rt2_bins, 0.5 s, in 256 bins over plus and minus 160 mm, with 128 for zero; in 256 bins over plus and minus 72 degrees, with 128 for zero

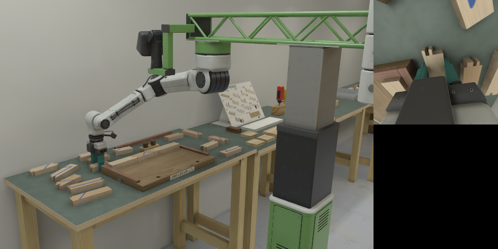R 831 228 20, 0 0 -100, 100 1 0, 41. Base. Camera -621 1156 677, 66 -70 -26, -73 -69 1

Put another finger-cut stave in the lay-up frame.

0 117 101 183 128 128 128 171 128 128 128
